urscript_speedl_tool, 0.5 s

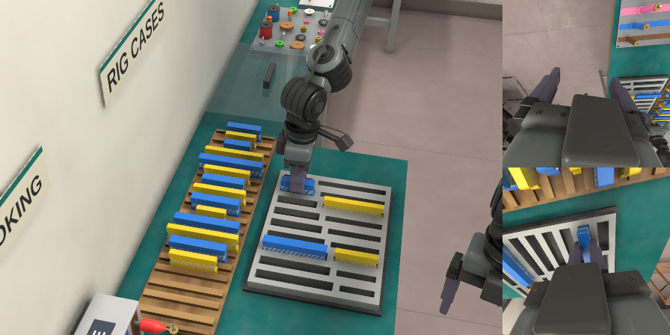R 104 906 1018, 0 100 0, 22 0 97, 17. L 320 725 546, 0 100 0, -88 0 48, 94. Base. Camera 953, 1 65 76, 100 -1 0

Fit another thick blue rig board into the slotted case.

speedl(in_tool([-0.001, 0.000, 0.005, 0.00, 0.00, 0.00]), a=5) # right
rq_move(168) # right
speedl(in_tool([0.000, 0.000, 0.000, 0.00, 0.00, 0.00]), a=5) # left
rq_move(0) # left
set_base([0.000, 0.000, 0.000])
